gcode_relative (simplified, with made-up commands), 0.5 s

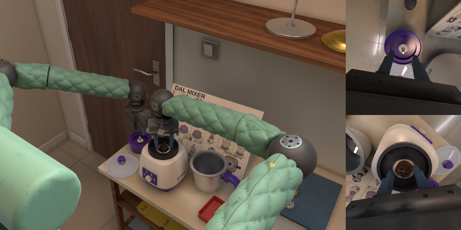R 696 201 172, 0 0 -100, -74 67 0, 46. L 760 399 100, 0 0 -100, 4 -100 0, 42. Base. Camera -12 -413 1039, 62 50 -61, 63 -78 0

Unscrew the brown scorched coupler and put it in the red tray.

T1 G91 G1 X-0.3 Y-0.2 Z-0.2 A0.2 B0.2 C-51.5 S45.9
